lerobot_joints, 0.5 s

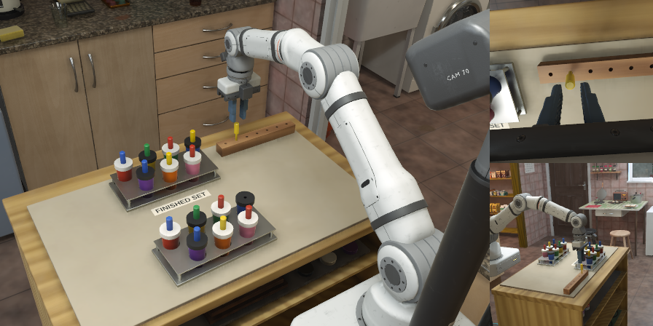R joints 4 50 59 0 70 -4, 754 -45 1022, 1 0 -100, 2 -100 0, 23. Torso joints 539. Base. Camera -305 631 1815, 66 -44 -61, -53 -85 5
{"j1.pos": 3.7, "j2.pos": 50.3, "j3.pos": 59.4, "j4.pos": -0.1, "j5.pos": 69.8, "j6.pos": -4.5, "grip.pos": 21, "t1.pos": 539.1, "forward.pos": 0.0, "left.pos": 0.0, "turn_left.pos": 0.0}

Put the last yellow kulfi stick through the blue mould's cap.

{"j1.pos": 3.6, "j2.pos": 50.8, "j3.pos": 60.4, "j4.pos": -0.2, "j5.pos": 68.2, "j6.pos": -4.4, "grip.pos": 21, "t1.pos": 539.1, "forward.pos": 0.0, "left.pos": 0.0, "turn_left.pos": 0.0}
